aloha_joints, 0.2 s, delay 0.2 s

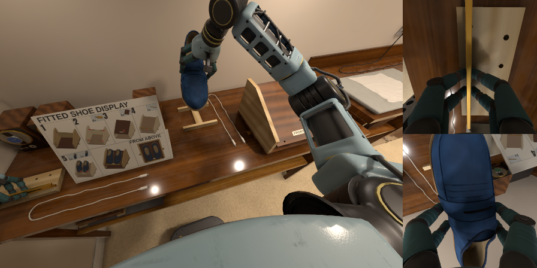R joints 81 36 -52 95 68 -93 -29, 592 -138 347, 50 23 -83, 12 94 32, 81, tips 19 -50 132, 19 47 131, -19 49 132, -19 -44 131. L joints 48 64 -46 46 -105 82 -22, 452 620 39, 0 0 -100, 100 4 0, 0, tips 19 6 129, 19 -9 130, -19 -9 131, -19 6 130. Torso joints 754. Base. Camera 126 -20 593, 58 -18 -80, -29 -96 0
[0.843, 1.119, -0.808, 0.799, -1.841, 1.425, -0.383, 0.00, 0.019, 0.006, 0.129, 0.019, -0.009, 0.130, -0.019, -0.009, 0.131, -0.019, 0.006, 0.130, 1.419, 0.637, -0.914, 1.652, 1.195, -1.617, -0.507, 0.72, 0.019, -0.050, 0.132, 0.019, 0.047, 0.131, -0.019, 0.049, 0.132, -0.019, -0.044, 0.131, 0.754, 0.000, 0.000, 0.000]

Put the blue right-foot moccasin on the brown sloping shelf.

[0.847, 1.161, -0.802, 0.870, -1.833, 1.461, -0.349, 0.00, 0.018, -0.018, 0.113, 0.019, 0.030, 0.100, -0.019, 0.032, 0.098, -0.019, -0.034, 0.097, 1.419, 0.640, -0.913, 1.659, 1.194, -1.618, -0.505, 0.59, 0.019, -0.010, 0.126, 0.018, -0.013, 0.109, -0.020, -0.011, 0.113, -0.020, 0.014, 0.108, 0.754, 0.000, 0.000, 0.000]
